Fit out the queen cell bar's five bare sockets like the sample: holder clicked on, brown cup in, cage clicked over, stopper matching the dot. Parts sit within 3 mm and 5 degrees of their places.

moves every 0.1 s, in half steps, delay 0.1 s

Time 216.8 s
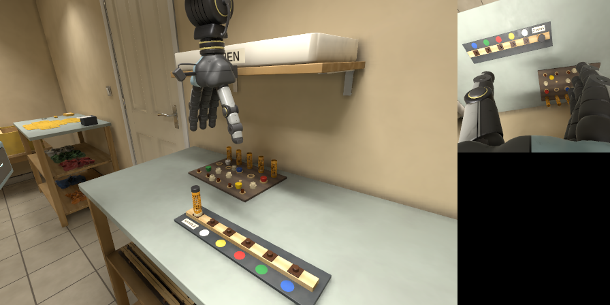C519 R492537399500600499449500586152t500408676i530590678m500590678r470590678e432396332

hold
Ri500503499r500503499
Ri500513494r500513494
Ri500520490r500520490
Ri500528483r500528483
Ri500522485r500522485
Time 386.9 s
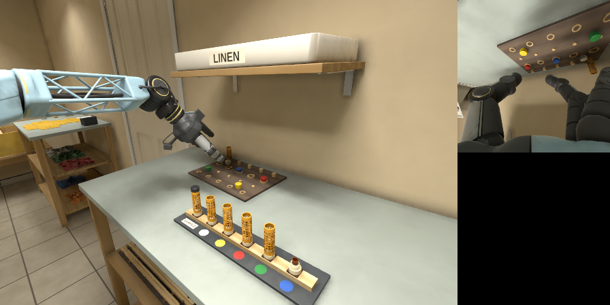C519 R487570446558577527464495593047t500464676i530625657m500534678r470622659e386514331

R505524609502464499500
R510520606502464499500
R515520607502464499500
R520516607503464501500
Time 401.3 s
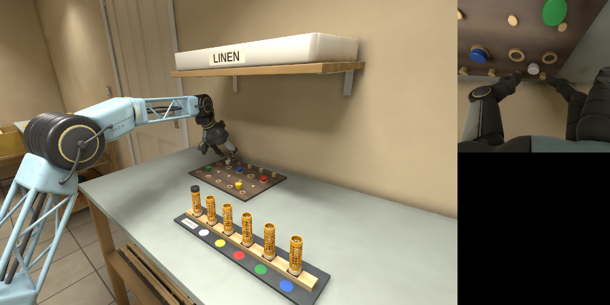C519 R496592496533587537428498570049t500463676i530623659m500535678r470623659e413533371

R500522500t500506500m500495500
R502526499
R502520499t500506500m500495500
R500514500t500506500m500495500
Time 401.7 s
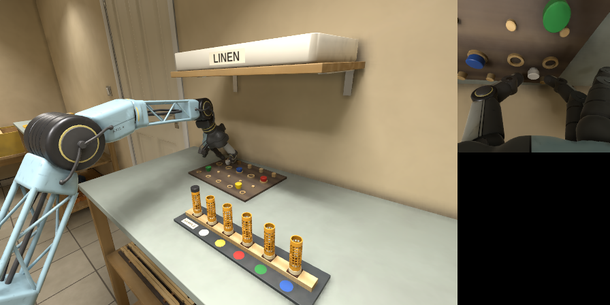C519 R496596495533587537428498570038t500468676i530622660m500530678r470622659e413533371

R500508500t500506500
R500502500t500506500m500495500
Rt500506500m500496500
Rt500506500m500496500
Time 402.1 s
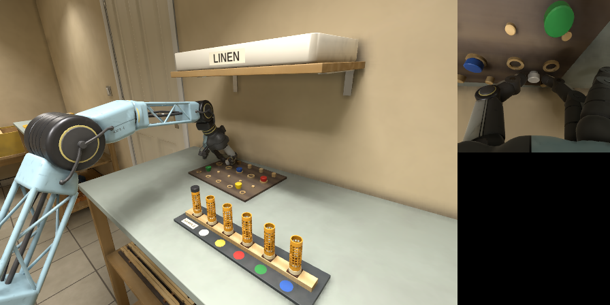C519 R496597496533587537428498570026t500475676i530622660m500524678r470622659e413533371

R500500500t500506500m500496500
Rt500503500m500495500
Rt500512495i500501499m500481493r500501499
Rt500525488i500498502m500462481r500498502
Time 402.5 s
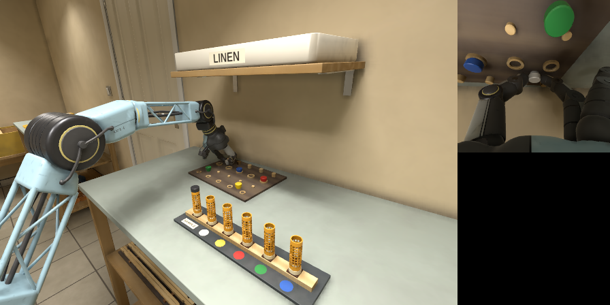C519 R496597496533587537428498570020t500479676i530622660m500522678r470622660e413533371

R500492500t500535480i500494505m500450468r500494505
R499474498i500492506r500492506
R495460482500498500500t500534482i500491506m500450468r500492506
R492452451500494500500i500493505m500449468r500494504
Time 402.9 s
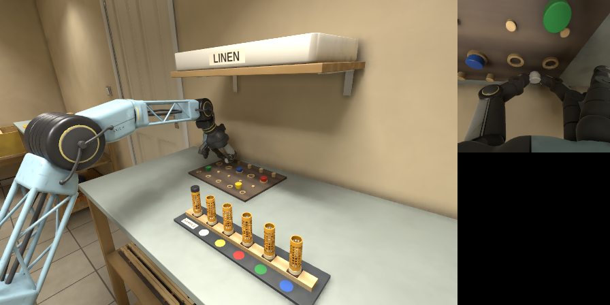C519 R496593495533587537428498569017t500481675i530613667m500521677r470611668e413532370

R491454420500490500500t500533483i500492505r500498501
R488458401500486500500i500492505
R487468392500484500500
R486472387498484501500i500494503r500504498
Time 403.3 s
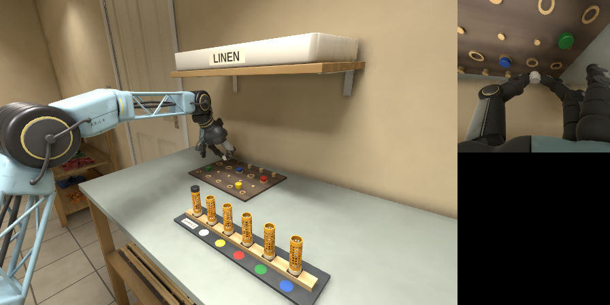C519 R493585477530586540422498563017t500481675i530604672m500521678r470604673e407523354

R489476388498484501500
R488478391498484501500i500496502
R489476388499484503500i500495502
R491476387499484503500r500499500
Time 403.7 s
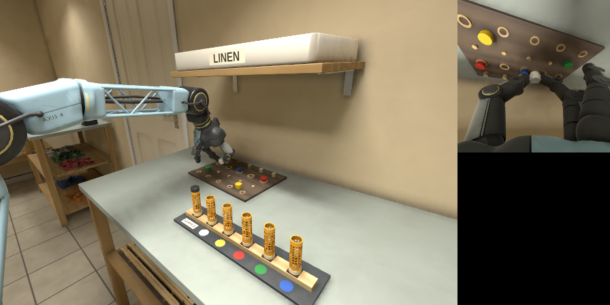C519 R491580454526586544416498554017t500481675i530599675m500521678r470608670e398517337

R492478388498484501500
R492478388498484501500t500532483i500498501r500497501
R492478388498486501500r500495503
R495476386498486501500r500494503
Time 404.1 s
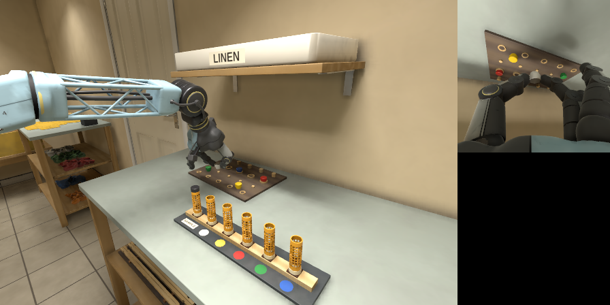C519 R489576432521586546410498544017t500481675i530595676m500521678r470604672e387514325

R493478387498484501500r500494503
R495480386498484501500
R495480386498484501500r500496502
R495480386498484501500
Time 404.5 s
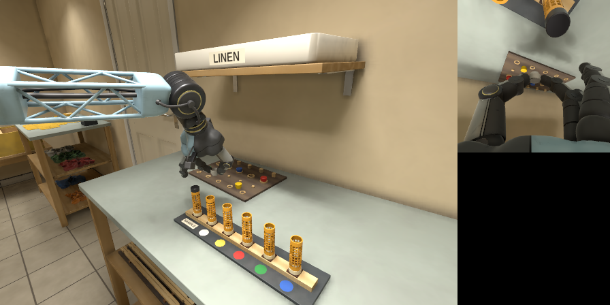C519 R487572409515586548406498534017t500481675i530595676m500521678r470598675e377513317

R495484391498484501500
R496492400498488501500
R499500417497492502500
R500508438497496502500
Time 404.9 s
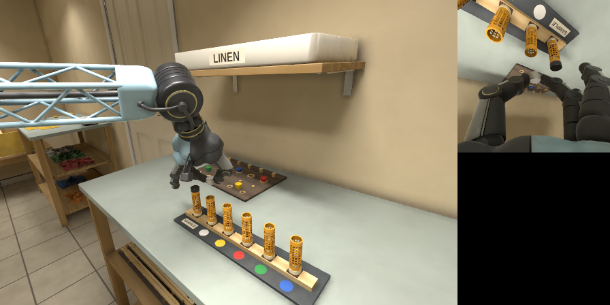C519 R486569389511586550403498525017t500481675i530595676m500521678r470596676e371513313

R499512462
R500512481
R501508494
hold
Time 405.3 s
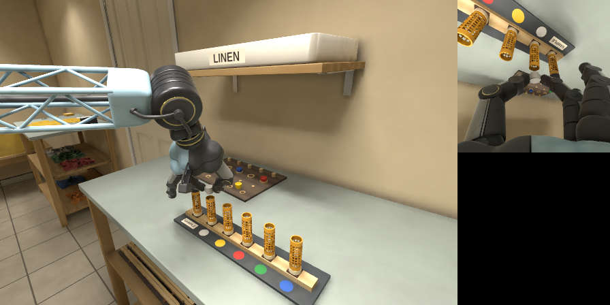C519 R485572384510587549403497524017t500481675i530595676m500521678r470596676e369513312

R502502499
hold
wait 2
R499506498
R498512497
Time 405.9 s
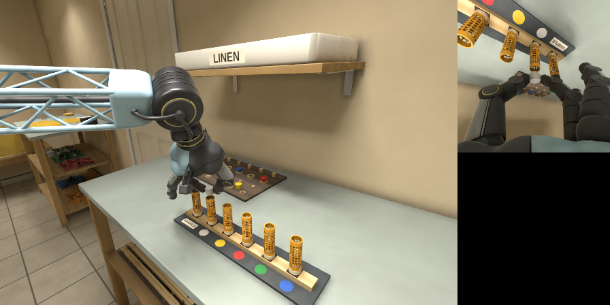C519 R486572384510587549403497525017t500481675i530595676m500521678r470596676e370513312

R498522497
R499526498
R500524500
R501522502
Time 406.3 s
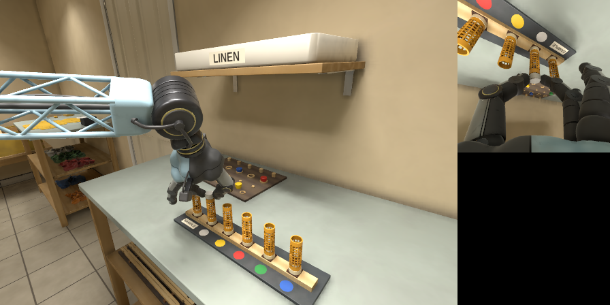C519 R485576384510587549403498525017t500481675i530595676m500521677r470596676e369513312

R501524502
R499526503t500533482m500450469r500499500
hold
hold
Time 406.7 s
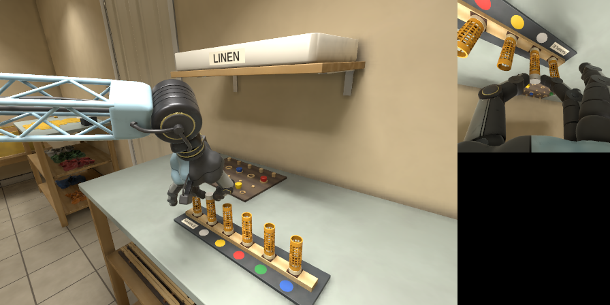C519 R485577384511586549403498525017t500481674i530595676m500521677r470595676e369513312

hold
R501512502t500518493m500472489
R500502500t500499500m500499500
R500502500m500499500
R498502501m500499500
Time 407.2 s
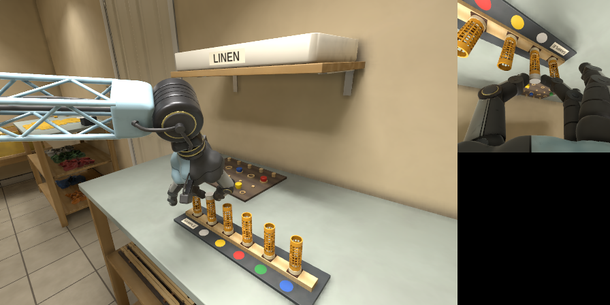C519 R485576383510587549403497525021t500479675i530595676m500523677r470595676e369513312

Rt500500499m500499500
R500498500m500500499
R500482500t500496500i500502499m500504500r500502499
R502462503t500489501i500515492m500509500r500515492
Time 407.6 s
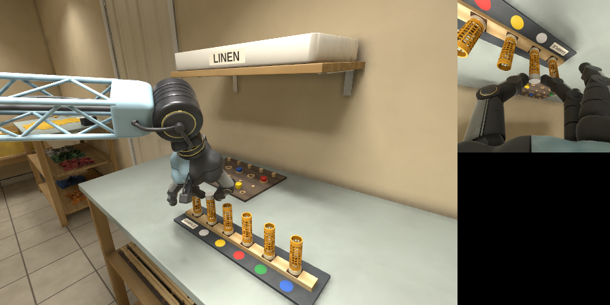C519 R485576384510587549403497525024t500477675i530595676m500524677r470595676e369513312

R513442520t500483501i500520489m500513501r500520489
R529438541t500488501i500522486m500509501r500520488
R545452566i500514490m500504500r500515489
R555474584i500509492
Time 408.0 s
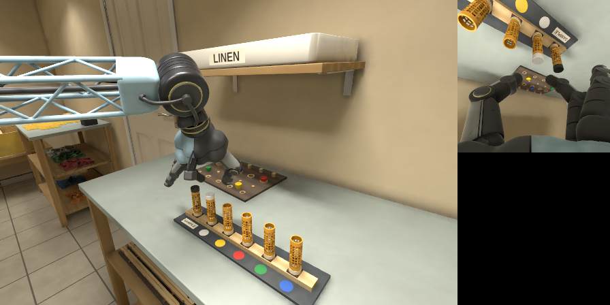C519 R492564393510587548403497525048t500464676i530620661m500535678r470619662e376513315

R556512593500498500500i500506495r500505495
R552544588499494498500r500505496
R540568576493486500500
R530576564485476503500
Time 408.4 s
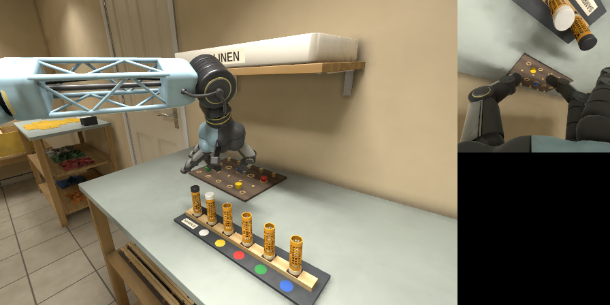C519 R500571408507588546402498520048t500463676i530625657m500535678r470621661e392514324

R523578557478470503500r500505496
R518576557477468501500
R514570565477468501500r500502498
R513560571478468500500e568532571
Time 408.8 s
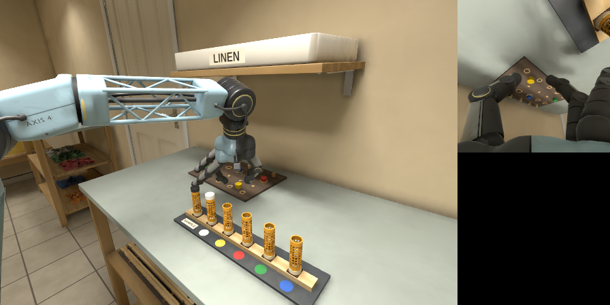C519 R504586419497595532400498499048t500463676i530624657m500535678r470625657e408519336

R510540577479470497500
R507522577481474496500
R505506566486480497500
R502500554492486498500
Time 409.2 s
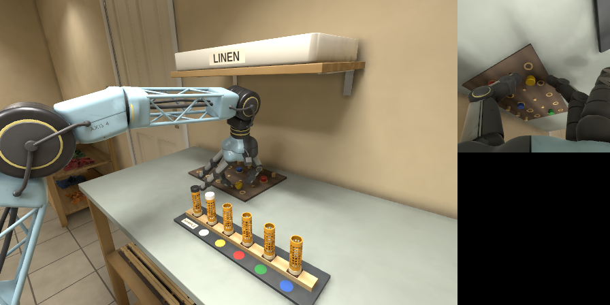C519 R506591434494598518402497480048t500463676i530624657m500535678r470625657e419526350

R500496533496494498500
R501498516
R502500506500500500500
hold
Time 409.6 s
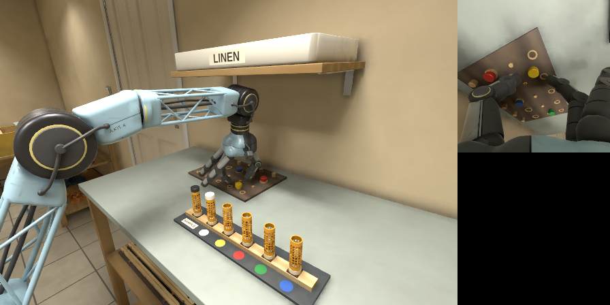C519 R506591438494599516403498478048t500463676i530624657m500535678r470625657e422528353

hold
hold
R499512498t500502500m500499500
R499524498t500505500m500496500
R499528498
